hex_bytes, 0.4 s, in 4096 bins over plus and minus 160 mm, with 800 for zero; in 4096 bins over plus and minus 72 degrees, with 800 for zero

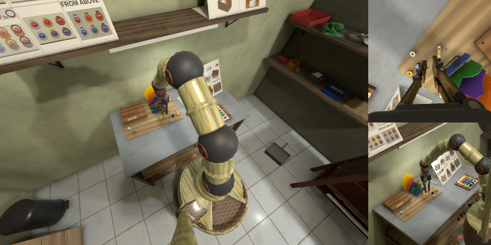R -148 778 586, 1 100 0, -94 1 34, 15. Base. Camera 868, 0 85 53, 100 0 0

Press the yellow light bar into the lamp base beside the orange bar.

86A97189D8097FF7F1E30800800800
